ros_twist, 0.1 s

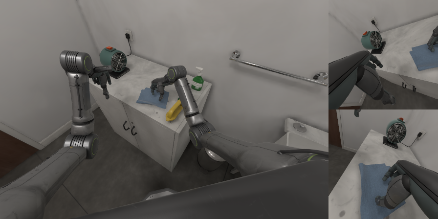R 725 -81 34, -8 15 -98, 88 47 0, 35, tips 17 19 148, 18 92 149, 7 52 89, -12 48 79, -25 46 71. L 705 184 161, -1 -1 -100, -100 3 1, 70, tips 18 6 148, 18 -112 149, 7 -52 88, -12 -48 79, -26 -46 71. Camera 133 -14 611, 63 -13 -77, -20 -98 0

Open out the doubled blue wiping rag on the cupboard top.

right_twist: {linear: {x: 0.051, y: -0.053, z: 0.041}, angular: {x: 0.05, y: 0.06, z: -0.51}}
right_gripper: {position: 0.035}
right_thumb: {thumb_x: 0.000, thumb_y: 0.000, thumb_z: 0.000}
right_index: {index_x: 0.000, index_y: 0.000, index_z: 0.000}
right_middle: {middle_x: 0.000, middle_y: 0.000, middle_z: 0.000}
right_ring: {ring_x: 0.000, ring_y: 0.000, ring_z: 0.000}
right_little: {little_x: 0.000, little_y: 0.000, little_z: 0.000}
left_twist: {linear: {x: 0.140, y: -0.174, z: -0.082}, angular: {x: -0.14, y: 0.05, z: -0.36}}
left_gripper: {position: 0.056}
left_thumb: {thumb_x: 0.001, thumb_y: -0.040, thumb_z: 0.004}
left_index: {index_x: 0.001, index_y: 0.030, index_z: -0.002}
left_middle: {middle_x: 0.000, middle_y: 0.000, middle_z: 0.000}
left_ring: {ring_x: 0.000, ring_y: 0.000, ring_z: 0.000}
left_little: {little_x: 0.000, little_y: 0.000, little_z: 0.000}
